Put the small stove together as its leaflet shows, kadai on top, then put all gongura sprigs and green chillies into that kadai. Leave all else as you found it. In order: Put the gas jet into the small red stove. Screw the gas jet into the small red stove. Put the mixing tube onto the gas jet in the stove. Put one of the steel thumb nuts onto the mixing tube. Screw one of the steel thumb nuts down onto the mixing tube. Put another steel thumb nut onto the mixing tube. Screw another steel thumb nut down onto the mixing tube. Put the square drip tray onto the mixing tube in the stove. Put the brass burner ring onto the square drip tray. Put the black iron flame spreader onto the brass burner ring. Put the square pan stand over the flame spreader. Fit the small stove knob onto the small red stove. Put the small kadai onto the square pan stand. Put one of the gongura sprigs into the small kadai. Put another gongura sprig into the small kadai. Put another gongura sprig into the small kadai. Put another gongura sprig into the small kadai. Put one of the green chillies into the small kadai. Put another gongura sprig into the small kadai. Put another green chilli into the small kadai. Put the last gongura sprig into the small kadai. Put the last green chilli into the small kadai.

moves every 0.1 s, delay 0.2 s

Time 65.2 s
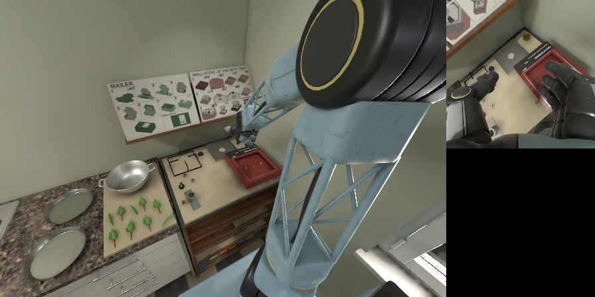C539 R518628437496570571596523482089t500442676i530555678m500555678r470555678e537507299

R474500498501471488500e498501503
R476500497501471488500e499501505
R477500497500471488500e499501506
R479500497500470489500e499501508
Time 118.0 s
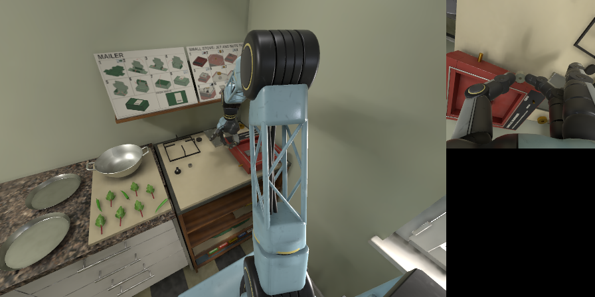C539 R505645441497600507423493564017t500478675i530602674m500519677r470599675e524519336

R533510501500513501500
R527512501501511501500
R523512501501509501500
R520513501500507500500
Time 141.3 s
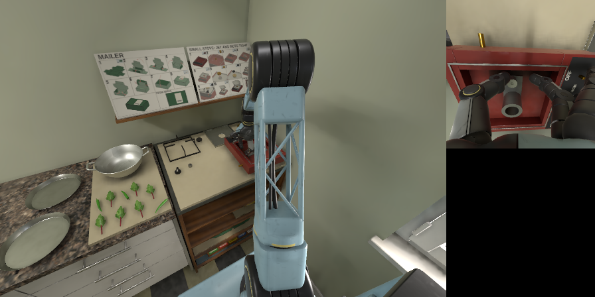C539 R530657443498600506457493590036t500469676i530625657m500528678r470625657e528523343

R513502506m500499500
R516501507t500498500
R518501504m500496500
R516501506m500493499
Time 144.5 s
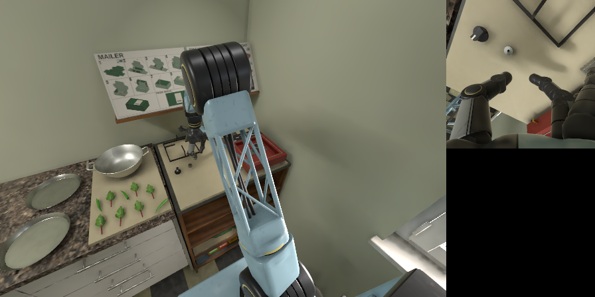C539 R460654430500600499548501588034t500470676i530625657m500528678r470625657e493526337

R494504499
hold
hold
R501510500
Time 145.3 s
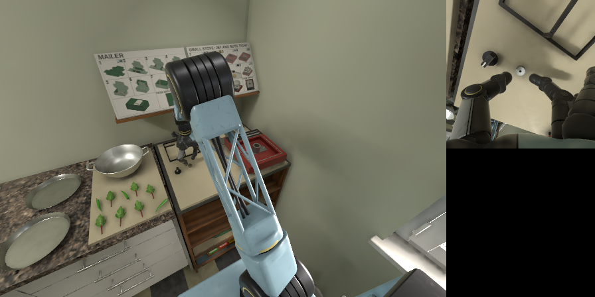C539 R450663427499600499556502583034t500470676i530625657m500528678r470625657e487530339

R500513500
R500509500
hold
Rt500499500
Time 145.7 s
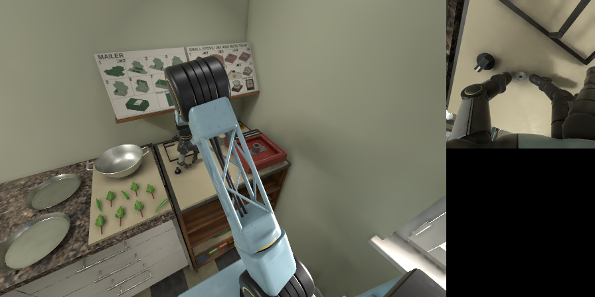C539 R450670427499600498556502583034t500470676i530625657m500528678r470625657e485532342

Rt500502500m500500501
Rt500506500m500496501
Rt500509500m500493501
Rt500505500m500490500
Rt500505500m500494500
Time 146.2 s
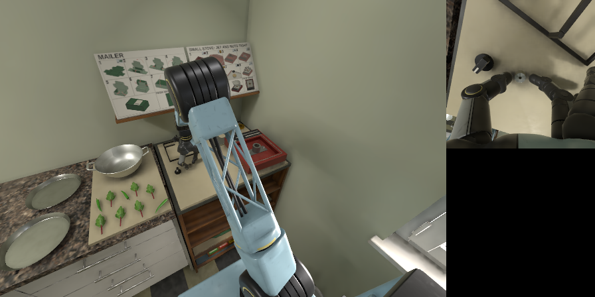C539 R450670427499600499556502583032t500472676i530625657m500527678r470625657e485532342

Rt500505500m500493499
Rt500501500m500494500
Rt500501499m500496499
Rt500504498i500497503m500492497r500498502
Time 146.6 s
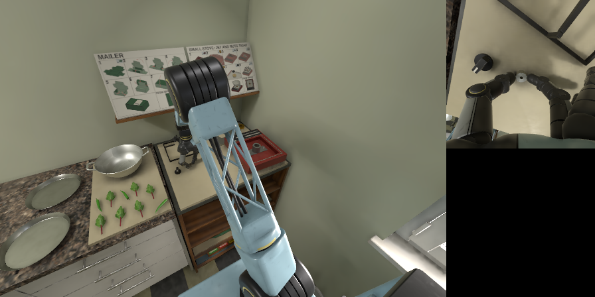C539 R450670428499600499556501583022t500478676i530625657m500523679r470625657e485532342

Rt500507497i500493506m500487495r500494505
Rt500508497i500493506m500487495r500491508
Ri500492506m500488496r500492506
R500501499t500507498i500492506r500492506
Ri500492506r500492506
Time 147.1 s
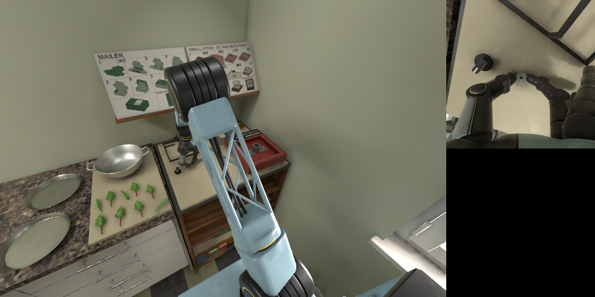C539 R450670427499600499556501583019t500479675i530619662m500522678r470619662e485532342

Ri500492505r500492505
R501500499i500492505r500493505
R505495500500499500500i500492505r500495503
R512487502500498500500i500492505r500496502
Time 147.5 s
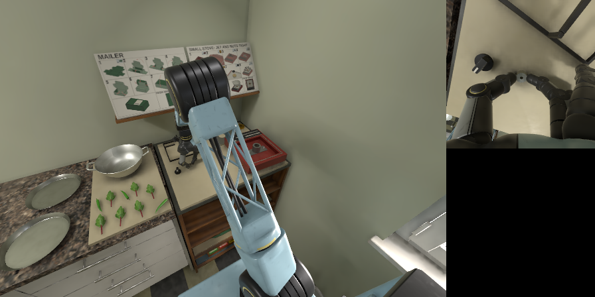C539 R450670427499600499556502583019t500480675i530610669m500522677r470609669e485532342

R520476505500496500500t500505498m500492498r500499500
R527468507500494500500t500503499i500499500m500495499r500500499
R534461508501492500500i500503498
R541456510501491500500i500504497m500494498
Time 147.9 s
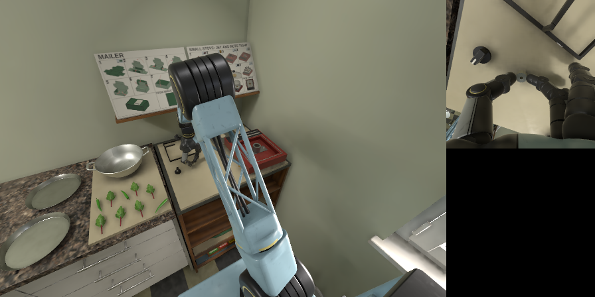C539 R455665428499600499554502584019t500479676i530600674m500522678r470603673e489530340

R548457511501490500500t500504499m500492498
R552462513501488500500t500505498i500499500m500491497r500498501
R557471514501486500500t500506498i500496502m500490497r500495503
R560478514501484500500t500507498i500494503m500489497r500494503
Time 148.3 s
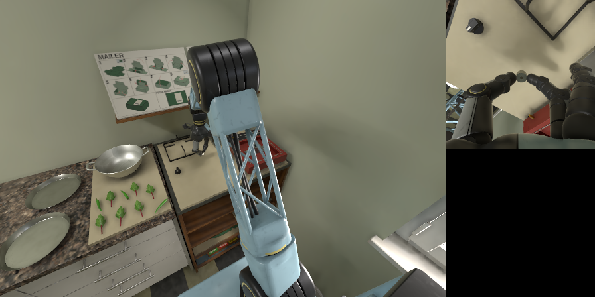C539 R471648432499600500542500591019t500479676i530603672m500522678r470604672e500523335

R562488515502483500500t500507497i500495503m500488496r500494503
R564494515502483500500i500496502
R565498515502482500500r500497501
R564499516502482499500i500498501r500498501
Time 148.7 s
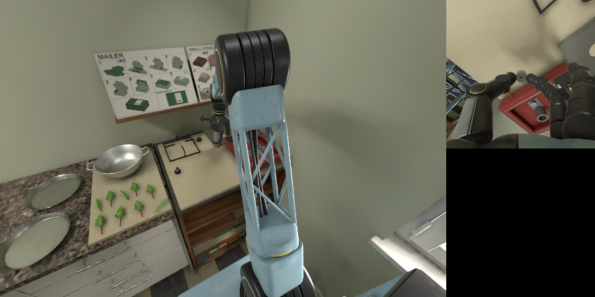C539 R496638438498600502521498598018t500479676i530598675m500521678r470598675e512519334

R564500516503482499500
R564500515503482499500
R565500514503482499500
R564500515503483499500
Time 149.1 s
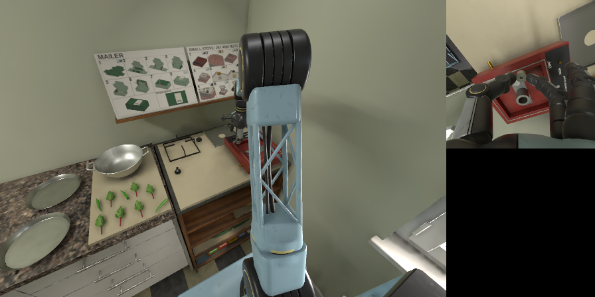C539 R519638444497600504498496600018t500479675i530596676m500521678r470595676e522520337

R559501514502484499500
R552503512502485499500
R540509509502489499500
R527516506502493499500
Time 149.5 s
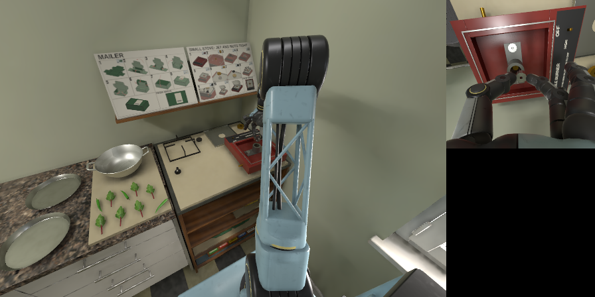C539 R549638452496600507469492595018t500479675i530595676m500521678r470595676e533522342

R514522504501496499500
R507525502t500506498i500499500m500491497
R502525500t500505498m500492497
R500522500t500503499i500503499m500495498r500503499
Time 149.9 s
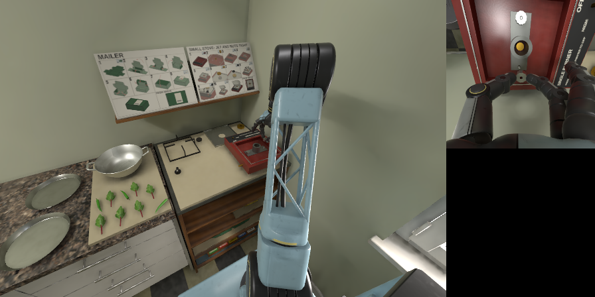C539 R562644455496600508458491590018t500479675i530595676m500521678r470595676e540526347

R499513499i500507497r500506497
R500504500i500509496m500495499r500508496
Ri500507496r500507496
Ri500506497r500506497
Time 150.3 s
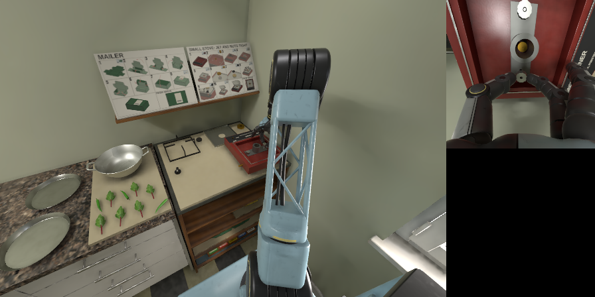C539 R562653455496600508457491590019t500479675i530598675m500522678r470598675e540528351

R500501500500499500500
R499502499
R499503499
R499503500i500501499r500501499
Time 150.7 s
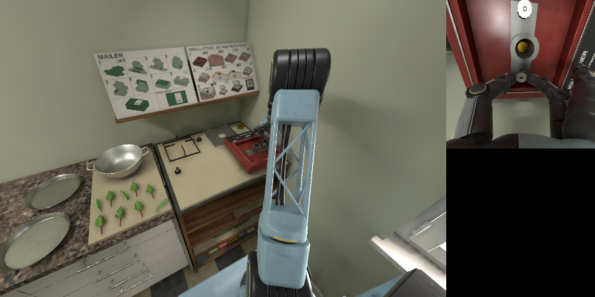C539 R562653455496600509457490590020t500479675i530606671m500522678r470606671e540528351

R500503500
R500503500
R500503500
R500503500
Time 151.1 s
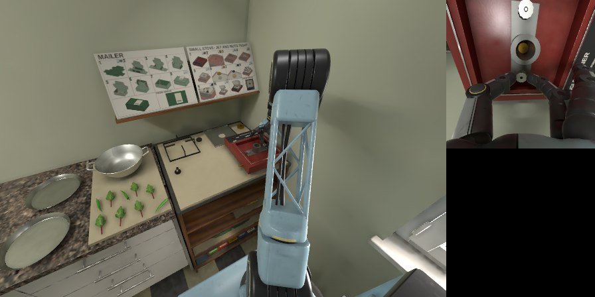C539 R562654455496600509457491590020t500479675i530607670m500522678r470607670e540528351

R500504500
hold
hold
hold
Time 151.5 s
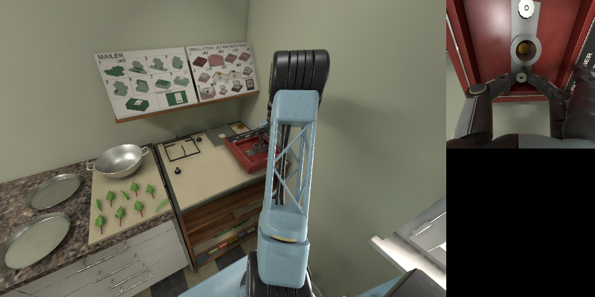C539 R562656455496600509457490590020t500479675i530607670m500522678r470607670e541529352

Rt500502500m500496499
R500500500499500500500t500501500m500498500
Rt500499500m500501500
hold
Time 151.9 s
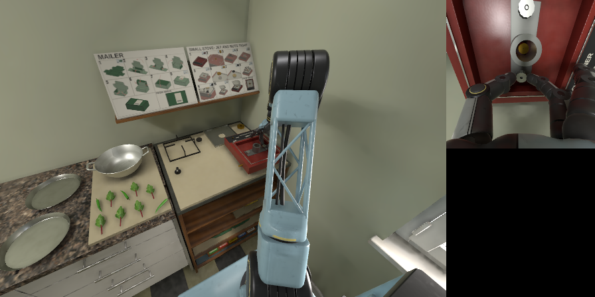C539 R562656455496600509457490590020t500479676i530607670m500522678r470607670e541529352

Rt500499500m500501500
Rt500498500
Rt500497500m500503500
Rt500493500i500506496m500505500r500506496
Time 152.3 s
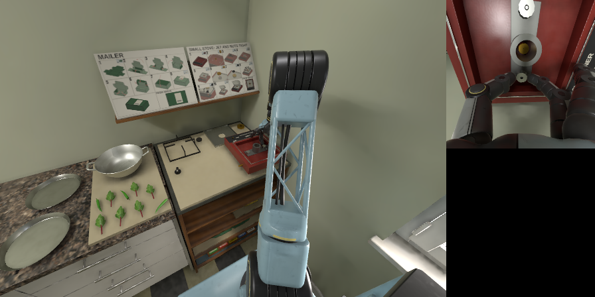C539 R562656455496600508457491590022t500478676i530607670m500524679r470607670e541529352

Ri500511492m500504499r500511492
Rt500495500i500513491r500513491
Ri500510492r500510493
Ri500506495r500507495
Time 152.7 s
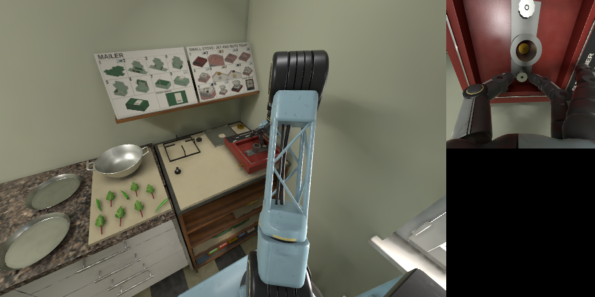C539 R562656455496600508457491590032t500473676i530613666m500528679r470612666e541529352

Ri500502498r500503497
Ri500505496
Rr500503497
hold
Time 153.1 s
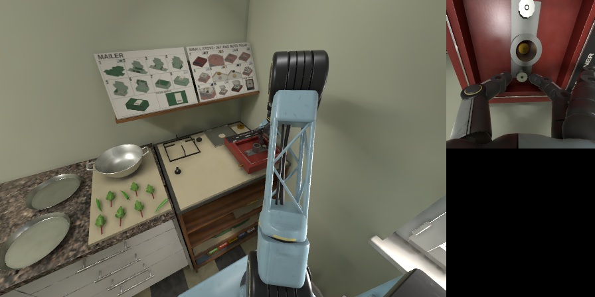C539 R562656455496600508457491590035t500470676i530620661m500528678r470623659e541529352

hold
R494502490500500499500r500505496
R490504483499500499500
R495502489499500499500r500502498
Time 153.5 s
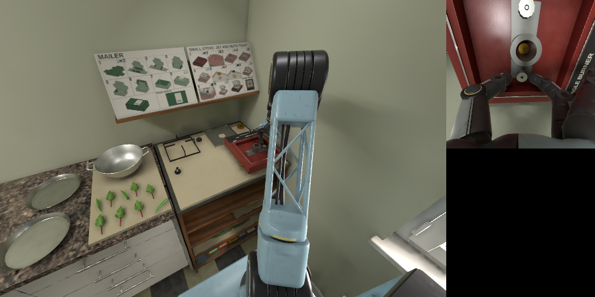C539 R562656455496600508457491590035t500470676i530625657m500528678r470622660e540529352

R507501501m500499500
R514501507
R515500507
R517499505
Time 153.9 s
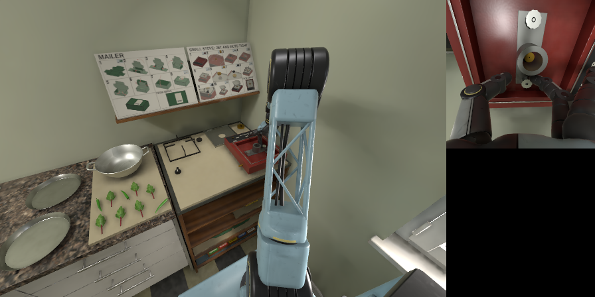C539 R561657451497600507457492590036t500470676i530625657m500530678r470625657e539528351

R515500505m500494499
R503498516m500493499
R490497526e492512517
R484498519m500499500e490508511
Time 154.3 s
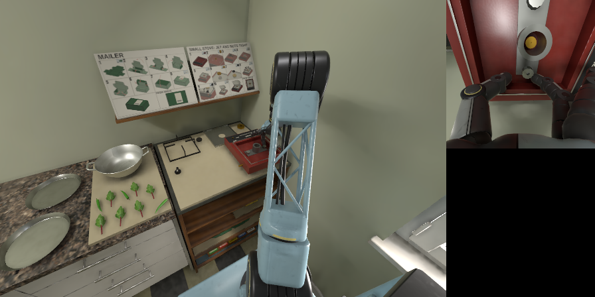C539 R566657454497600507457493590037t500470676i530625657m500531679r470625657e542530353

R486499503m500501500
R486498493m500502500
R483499493
R481501495
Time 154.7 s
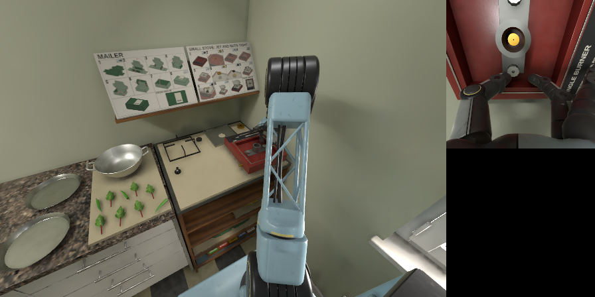C539 R562656460497600506457493590035t500468676i530625657m500526678r470625657e539533357

R484500495t500506499
R496502484t500507499
R510503474
R516501481t500502500
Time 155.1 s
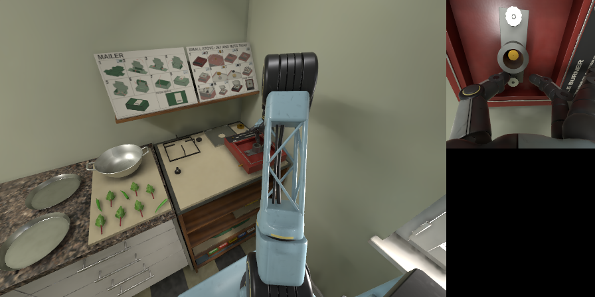C539 R557656458497600507457493590039t500466677i530625657m500528678r470625657e536531355

R514500497t500499500
R512501507
R515500507m500498500
R517500504
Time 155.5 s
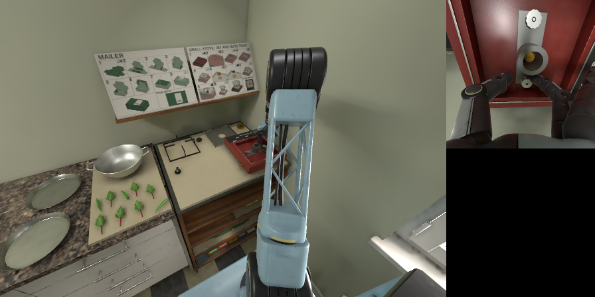C539 R561657451497600507456492590035t500471676i530625657m500530678r470625657e539528351

R515500505m500494499
R503498517
R490497527m500494498
R484498519m500499500
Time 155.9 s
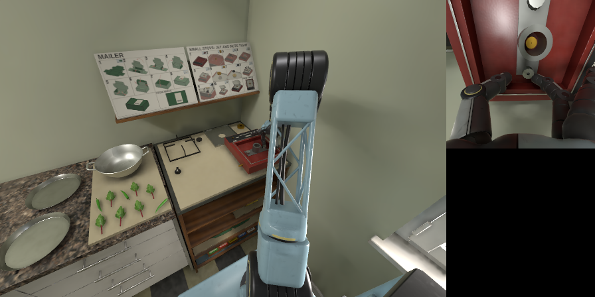C539 R566657454497600507457493590038t500470676i530625657m500531679r470625657e541530353

R485500502m500501500
R486499493
R483500493
R482500496t500504499m500501500
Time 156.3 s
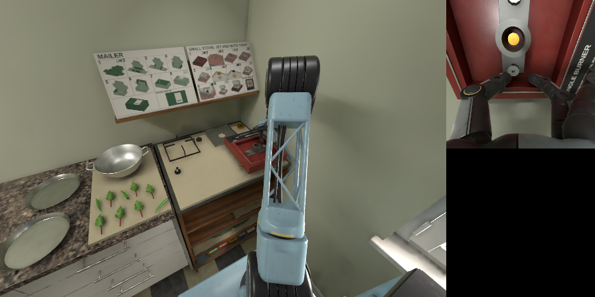C539 R562656460497600506457493590035t500468676i530625657m500527678r470625657e539533357

R483500495t500506499
R496502484
R510503473t500507498
R517501481t500502499
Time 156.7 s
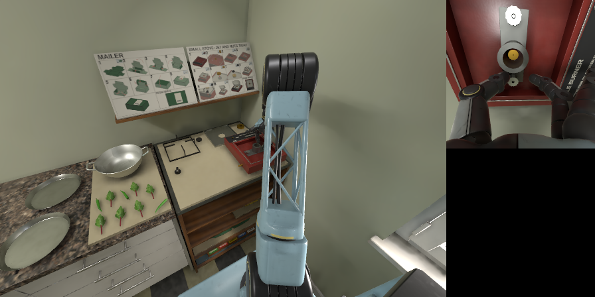C539 R556656458497600507457493590038t500466677i530625657m500528678r470625657e537531355

R514500497t500499500
R512501507
R515500507
R517500504m500497500
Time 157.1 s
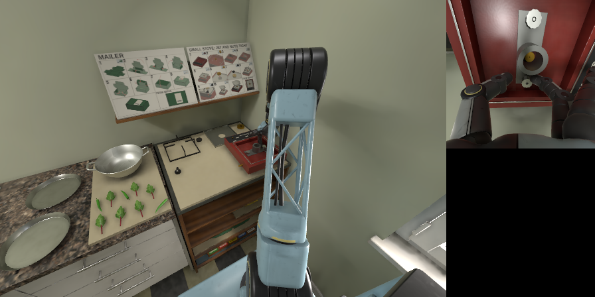C539 R561657451497600507456492590035t500471675i530625657m500529678r470625657e539528351

R515500505
R503499516m500493499
R490497527m500494499
R484498519m500499499
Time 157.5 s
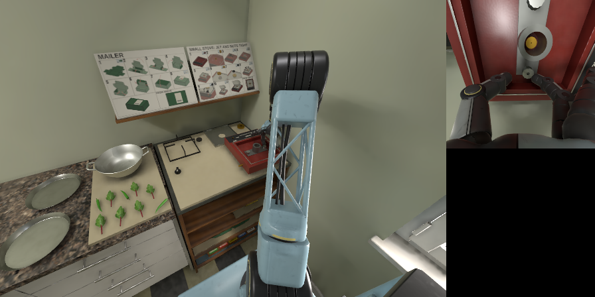C539 R566657454497600507457493590038t500470676i530625657m500531679r470625657e541530353

R486499503m500501500
R486498493
R482500493
R482501495t500504499
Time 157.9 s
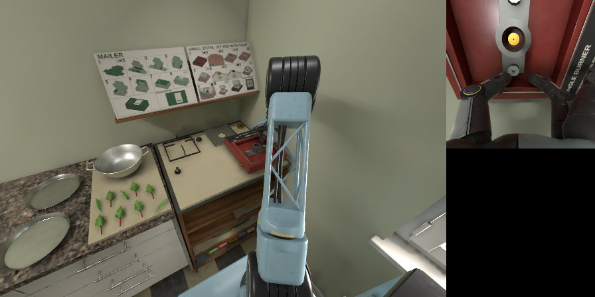C539 R563656460497600506457493590035t500468676i530625657m500527678r470625657e539533357

R484500497t500506499
R489500499t500507499
R496500499t500507499
hold
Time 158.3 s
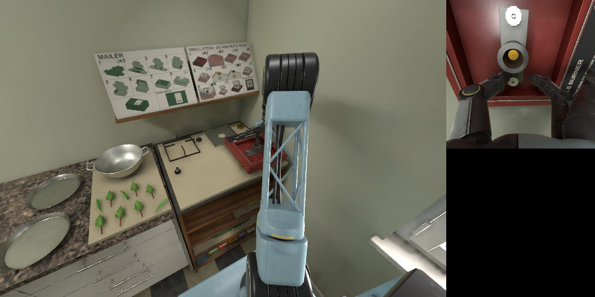C539 R556656458497600507457493590038t500466676i530625657m500527678r470625657e537531355

Rt500504499
R501500498
R507502486
R514503474
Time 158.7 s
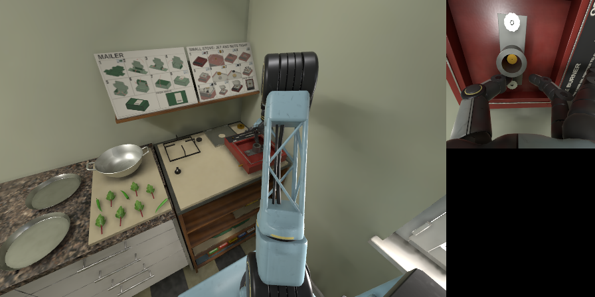C539 R555656457497600507457493590033t500471676i530625657m500527678r470625657e537530354

R516501481t500499500
R514500497t500497501
R512501507
R516501507
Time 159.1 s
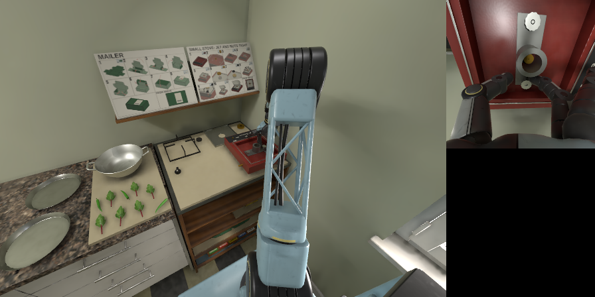C539 R560657451497600507457492590032t500473675i530625657m500528678r470625657e538527351

R517500504t500499500
R515500505m500494499
R503498517m500493498
R490497527m500493498
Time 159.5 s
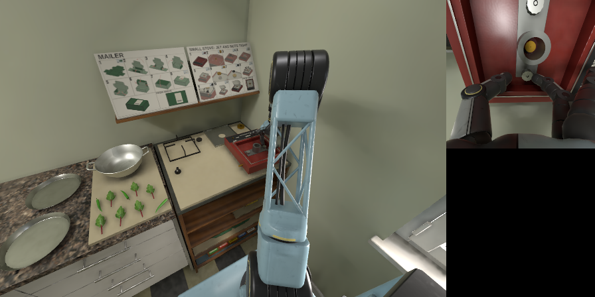C539 R564657453497600507456492590039t500470676i530625657m500533679r470625657e541529352

R483499519m500499500
R485500502
R486498493m500502501
R483500493
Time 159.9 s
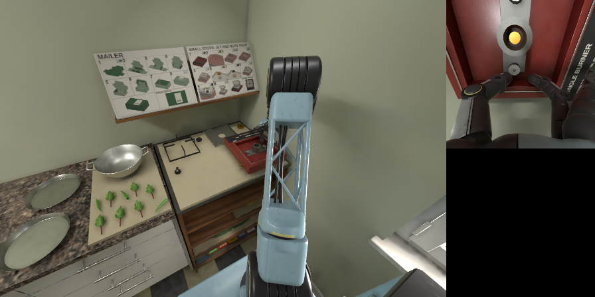C539 R563657460497600506457493590034t500469676i530625657m500526677r470625657e540533357

R483500496
R485501495t500505499
R496502484t500506499
R509503473t500506499
